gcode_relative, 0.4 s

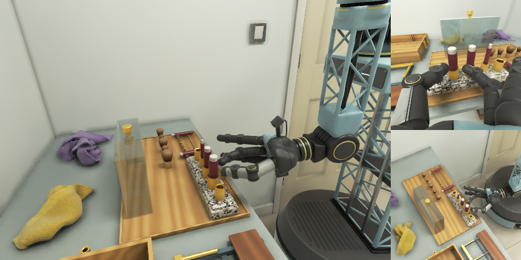R 630 369 93, 98 8 -17, 7 -99 -8, 28, tips 0 -27 176, 30 119 162, 0 24 178, -30 117 163. Base. Camera 697 876 417, 2 -92 -40, -100 -1 -4

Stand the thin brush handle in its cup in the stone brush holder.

G91 G1 X-2.2 Y-63.5 Z1.2 A-1.5 B20.8 C2.6 S28.7
M100 (index) 0.0 3.4 -2.4
M100 (ring) 0.0 3.7 -2.7
